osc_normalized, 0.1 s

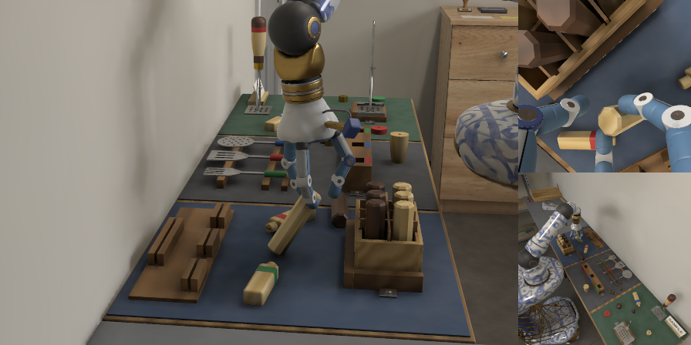R 463 314 97, -14 -5 -99, 94 31 -15, 33, tips 0 -25 146, 21 12 146, -21 12 146. Base. Camera 411 1467 512, 11 -94 -32, -99 -12 0

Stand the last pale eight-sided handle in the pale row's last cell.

[0.016, 0.004, 0.071, 0.026, -0.079, 0.000, 0.57, 0.000, 0.000, 0.000, 0.000, 0.000, 0.000, 0.000, 0.000, 0.000, 0.000, 0.000, 0.000]
